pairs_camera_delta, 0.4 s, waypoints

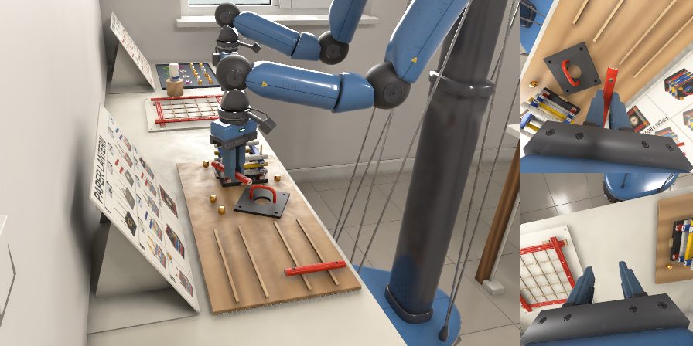R -101 -261 1437, -3 89 46, 26 46 -85, 45. L -59 -5 1036, -3 89 46, -72 30 -63, 15. Base. Camera 611, 3 -88 -47

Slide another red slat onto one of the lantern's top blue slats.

R: position x=+0 y=+0 z=+0 | L: position x=-25 y=-84 z=+121 rotation rx=-0.8 ry=+23.6 rz=+12.2 grip=-6 | base forward=+0 left=+0 turn_left=+0.0
